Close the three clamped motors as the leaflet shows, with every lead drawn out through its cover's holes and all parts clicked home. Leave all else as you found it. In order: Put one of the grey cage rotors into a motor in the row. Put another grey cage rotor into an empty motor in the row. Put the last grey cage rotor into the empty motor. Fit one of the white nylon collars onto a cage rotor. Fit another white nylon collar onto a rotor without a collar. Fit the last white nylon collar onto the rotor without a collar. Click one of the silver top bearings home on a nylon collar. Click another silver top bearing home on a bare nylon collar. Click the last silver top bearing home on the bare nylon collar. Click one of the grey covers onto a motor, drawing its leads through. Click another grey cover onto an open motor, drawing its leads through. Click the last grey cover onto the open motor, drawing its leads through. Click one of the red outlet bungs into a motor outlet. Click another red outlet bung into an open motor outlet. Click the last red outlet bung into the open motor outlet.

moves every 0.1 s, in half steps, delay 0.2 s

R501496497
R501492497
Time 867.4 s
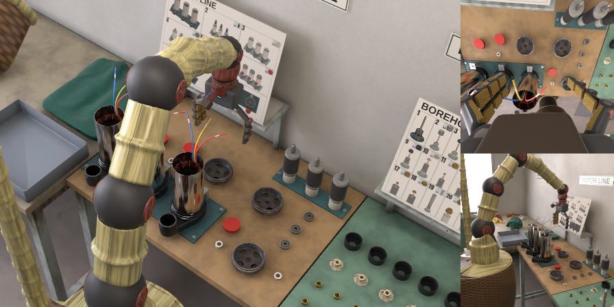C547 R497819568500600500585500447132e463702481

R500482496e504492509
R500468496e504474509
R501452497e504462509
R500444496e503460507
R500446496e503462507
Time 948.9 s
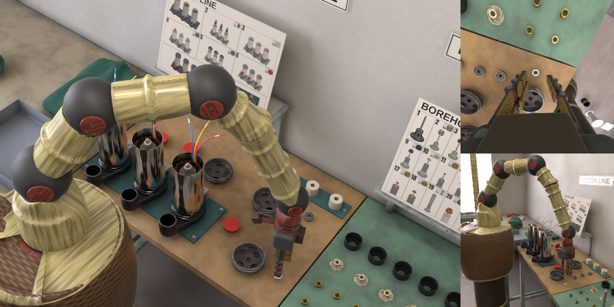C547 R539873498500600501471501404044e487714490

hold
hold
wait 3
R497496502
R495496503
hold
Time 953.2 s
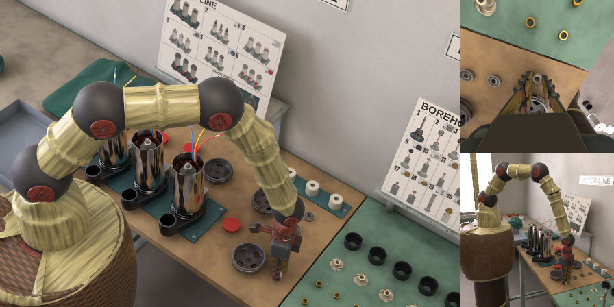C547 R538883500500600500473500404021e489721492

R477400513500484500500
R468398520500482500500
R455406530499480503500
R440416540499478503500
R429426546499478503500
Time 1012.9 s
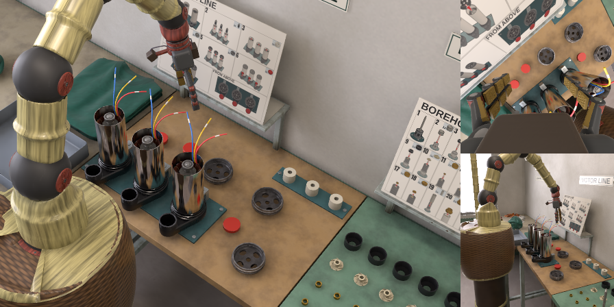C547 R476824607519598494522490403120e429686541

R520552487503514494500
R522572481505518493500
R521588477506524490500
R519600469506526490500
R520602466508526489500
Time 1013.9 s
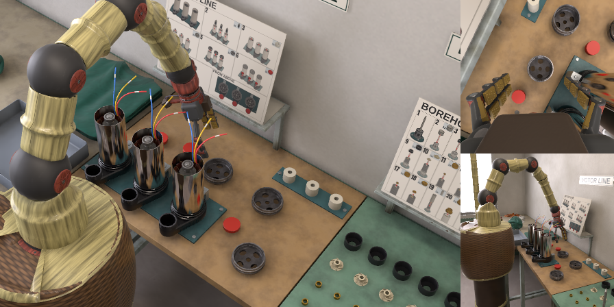C547 R489863596531595492483497401120e440712551

R514522488502504495500
R504510495
hold
hold
R501504497
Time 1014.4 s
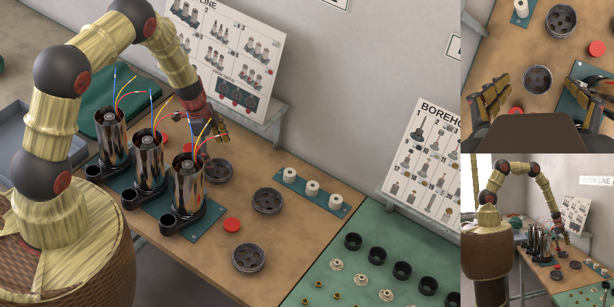C547 R495870593533594492477500403120e443716551

R501516497
R501534497
R501546497
R500548496
R500542496502498499500
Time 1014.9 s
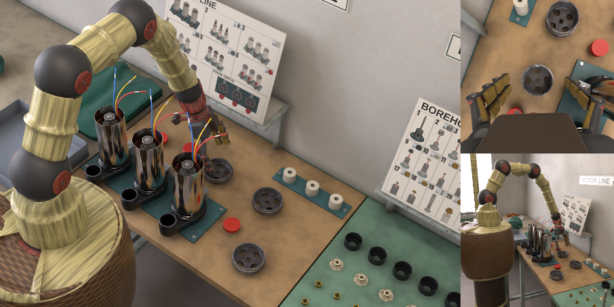C547 R495877593533594492477500403120e444722553

R499536498
R499532498
R498528497
R500522496
R501508497
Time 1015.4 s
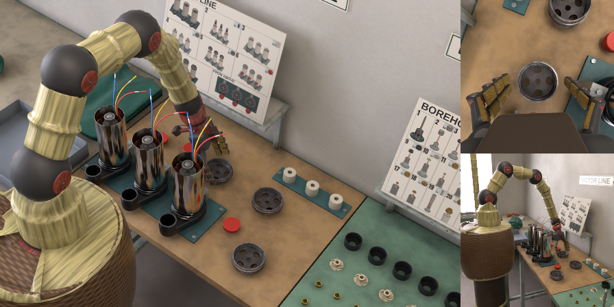C547 R495886593534594492477500403120e445731555

hold
hold
R501496497501500502464
hold
R501498497500500500500
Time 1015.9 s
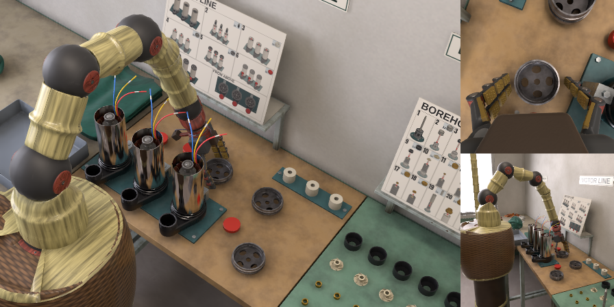C547 R495889593534594492478500403120e446732555

R499498498
hold
hold
hold
hold
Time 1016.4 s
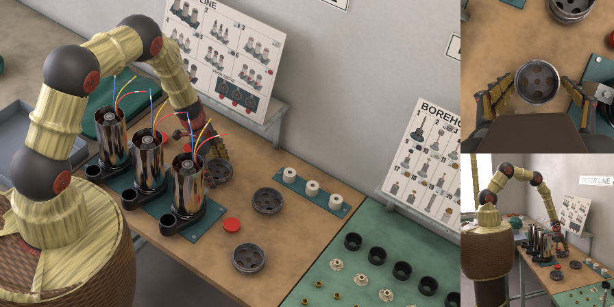C547 R495888594534594493478501403099e445732555

hold
hold
hold
hold
R501494493498498501500
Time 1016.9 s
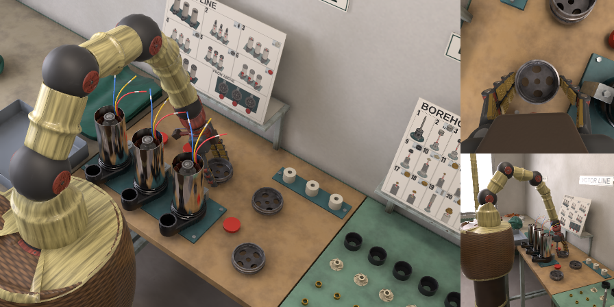C547 R495888594534594493478501403096e445732555

R501484493495494503500
R503466496492490502500
R502448499490484503500
R501432497485478506500
R503424498482474508500
R506426499480472509500
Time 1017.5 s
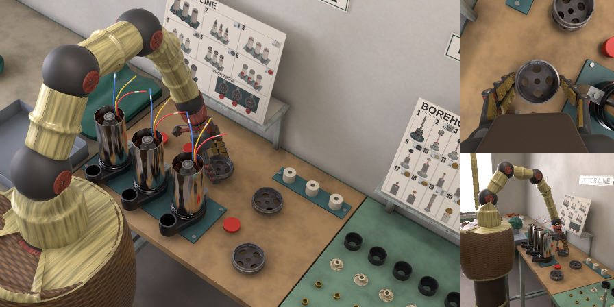C547 R495881593532594490487494401096e445724554

R508434498480470509500
R511438499480470509500
R513438499480470509500
R516438500481470511500
R516438500481470511500
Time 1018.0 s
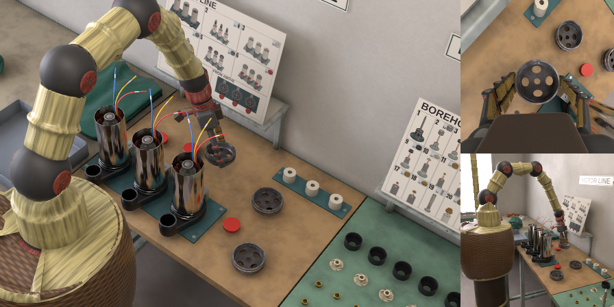C547 R497864593529594482515477404096e445712554

R512438500482470512500
R507438501482470512500
R503438501482470512500
R498438501480470513500
R494440501480470513500
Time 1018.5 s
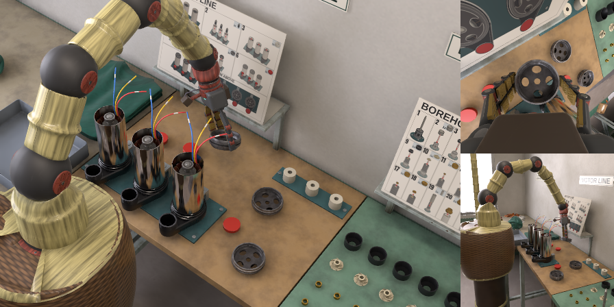C547 R500849594525593474544465417096e445705552

R489440501483470514500
R487440501483472514500
R484440500484472516500
R481444499482472517500
R479444500484472516500
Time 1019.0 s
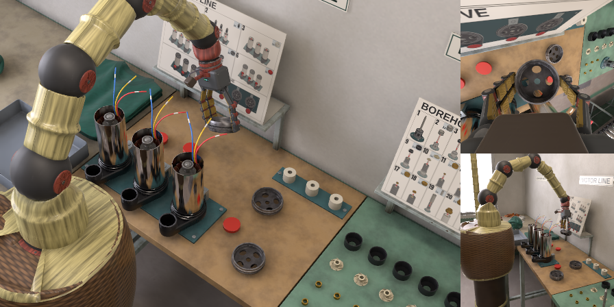C547 R497834595521591465569461439096e442699552

R477444499484472516500
R474444498483472519500
R472444495483472519500
R471446493486472519500
R469448490486472519500
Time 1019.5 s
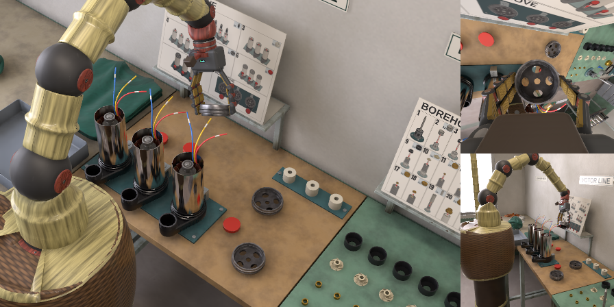C547 R490818595517588456589467469096e438694551

R467450486484472520500
R464454484484472520500
R462458480485474522500
R461460478485474522500
R461464476487476521500
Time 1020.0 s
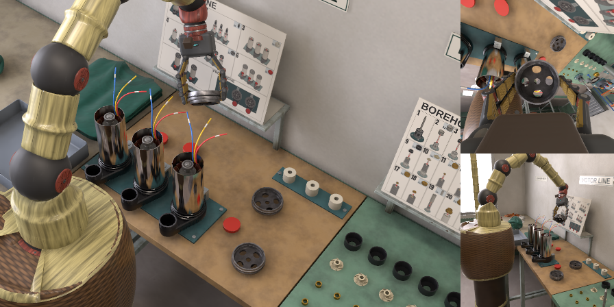C547 R481808593514585449598481495096e433689549

R466472475487480518500
R471482477490484515500
R480494484492488511500
R487504489497492506500
R493504492
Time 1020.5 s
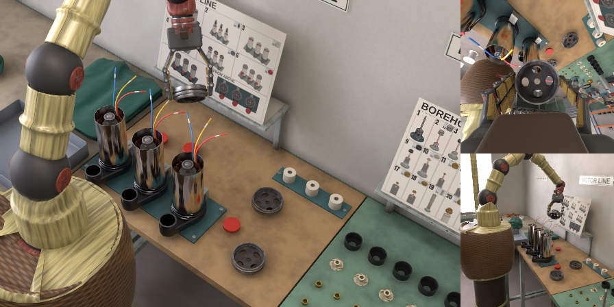C547 R472801587511581443599498515096e430686548

hold
hold
hold
hold
hold
hold
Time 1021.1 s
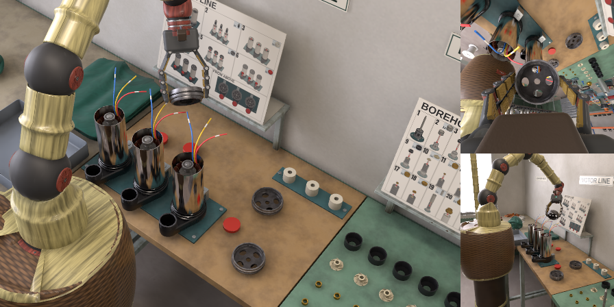C547 R471802587511581442598499518096e429686548

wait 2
R501502490
R504508482497502499500
R504512475
R505512472497502499500
R506510469496500500500
R506506469495500498500
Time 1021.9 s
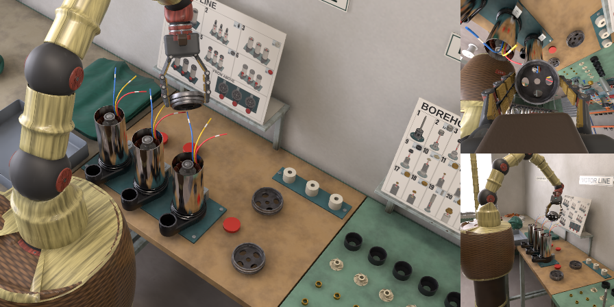C547 R472806582510580441599499516096e430686547

R511502475492500498500
R520500482490500499500
R528500493490500499500
R533500502489500497500
R534498504491500496500
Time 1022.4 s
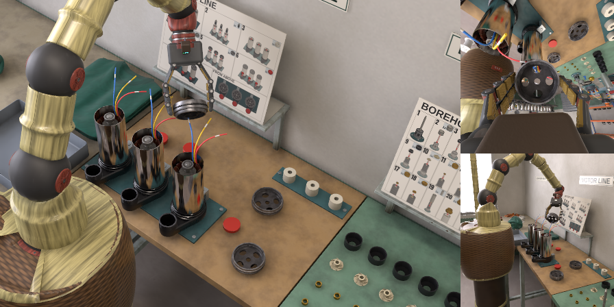C547 R476807578511575435599500516096e433689549

R535496501492500498500
R534496495
R534496491497502499500
R530496488499504498500
R526498485500506500500
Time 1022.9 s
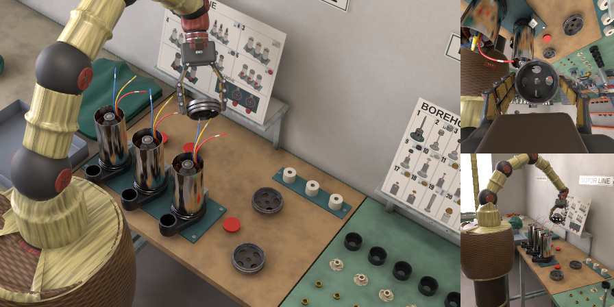C547 R486807578511571430599499515096e438694552

R519500480500508500500
R514502476500514500500
R510504476500522500500
R508504477500528500500
R513504479500532500500
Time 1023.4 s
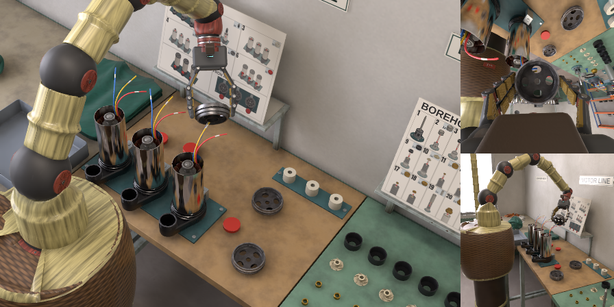C547 R490808574503571430600499504096e443696551

R519504480502536499500
R523504480500538500500
R526502481500538500500
R527500478500536500500
R525498475500536500500
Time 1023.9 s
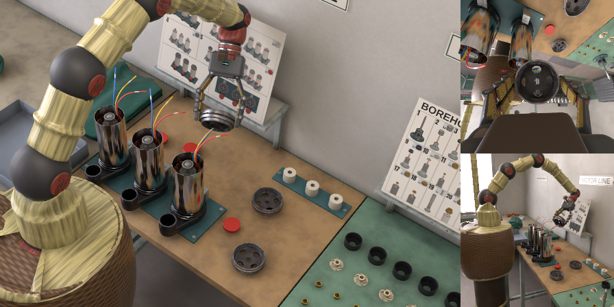C547 R495810570478571433595499469096e454701549

R521496472500536500500
R518494471500534500500
R514494472500532500500
R507498471499530498500
R503498473499530498500
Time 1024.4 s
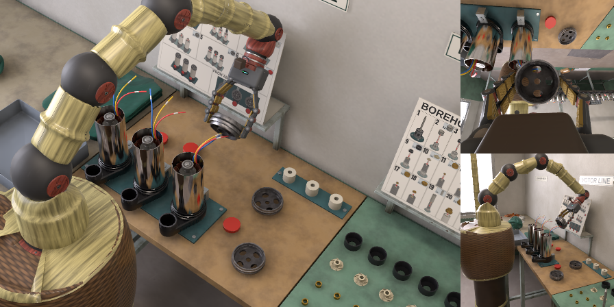C547 R500810563459571443581499441096e464704542

R499498478500530500500
R493498483500532500500
R486498492500532500500
R483498498500528500500
R482496501500522500500
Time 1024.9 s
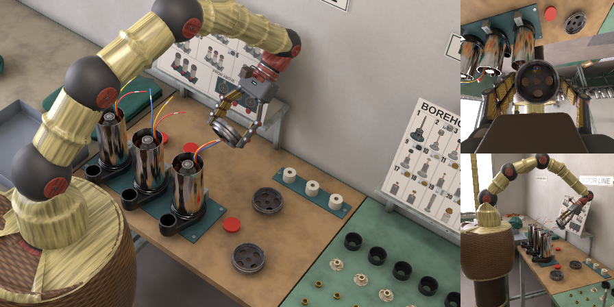C547 R500810560446571455563499422096e469703535

R483494503503512496500
R482490505507502492500
R479486507510494485500
R473482508514488481500
R469482506518482479500
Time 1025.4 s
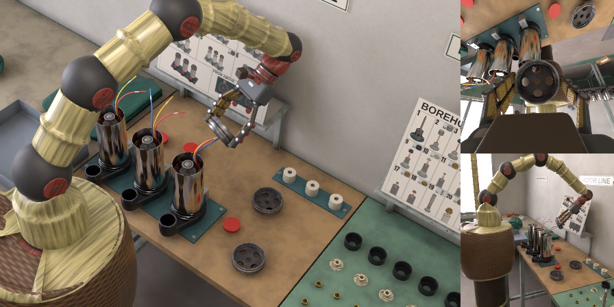C547 R496809561446576463556499417096e466697532

R467482502519478480500
R466484501517474481500
R469486501515472482500
R464488502515476485500
R461492499512480489500
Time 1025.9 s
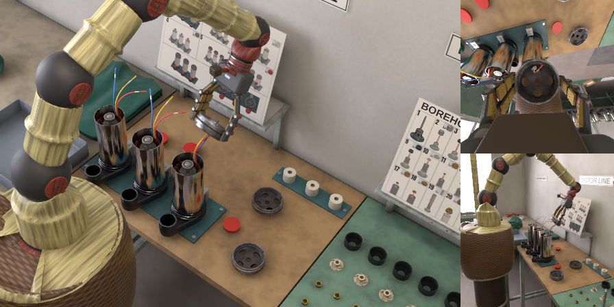C547 R487806562471590468573500432096e449681527

R467494498508486493500
R478496498505492497500
R490496499
R498496497500500500500
hold
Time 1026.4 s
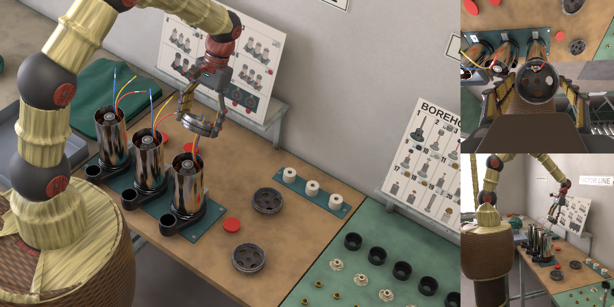C547 R480806562478593471579500439096e440676523

hold
hold
hold
R497496499
R497496499
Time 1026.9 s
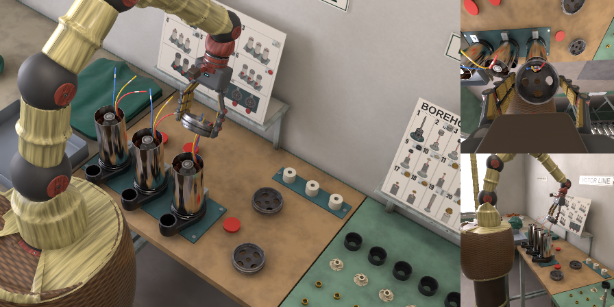C547 R480806562478593470579499439096e440676523

hold
hold
R496498493503500498500
R493502488507500496500
R488510482513500490500
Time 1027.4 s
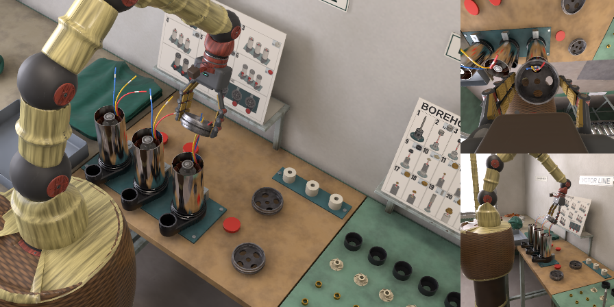C547 R480806562479593472579499439096e440675523

R485518476517502489500
R483526477518502488500
R487530480520500487500
R488536482521500484500
R489536483524500482500
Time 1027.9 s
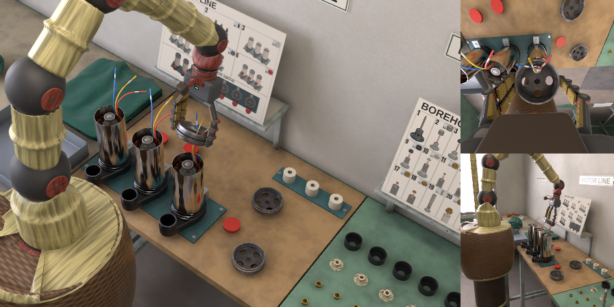C547 R476813557489599487579500438096e433671515

R487534484528500480500
R488528486530498479500
R490522487528498480500
R494516490523500483500
R496510493516500487500
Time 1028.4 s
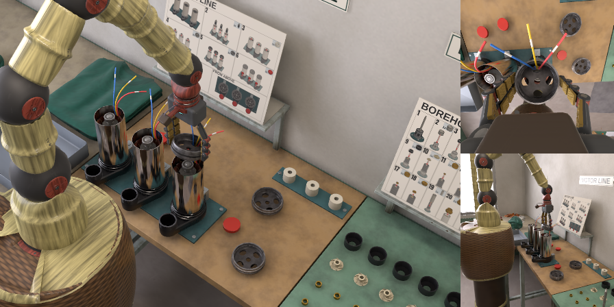C547 R474822554507599510579501438096e426669505

R498506497510500492500
R501500497505500497500
R501498497
hold
hold
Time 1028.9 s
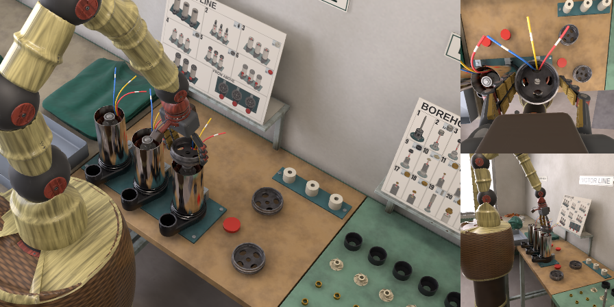C547 R474824554512598517579501438096e424669503

R497506495501500497500
R498516492
R497522490502500499500
R498520492503500498500
R499516494
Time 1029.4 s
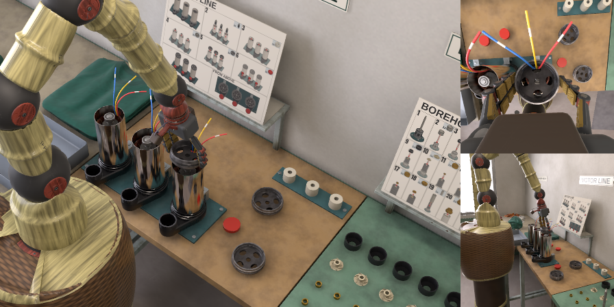C547 R473827553513598517579500438096e425670504

R498510497
R503504501
R504500503
R505498504
R503496505503500498500
